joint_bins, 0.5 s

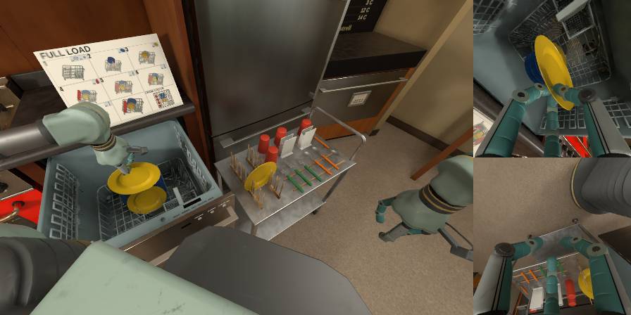R joints 80 61 -83 123 -131 110 116, 402 -289 441, 0 0 -100, 0 100 0, 34, tips 0 -25 146, 22 12 146, -21 12 147. L joints 106 95 -113 125 99 -99 114, 335 519 440, 18 21 -96, -60 -75 -28, 1, tips 0 11 147, 7 -3 145, -6 -3 146. Torso joints 361. Base. Head 20 48. Camera 98 28 919, 63 23 -74, 34 -94 0

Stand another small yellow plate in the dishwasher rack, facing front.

128 128 128 128 128 128 128 61 128 128 128 128 128 128 128 128 128 93 116 92 99 62 213 110 0 128 127 127 129 127 129 127 128 129 128 128 128 128 128 128
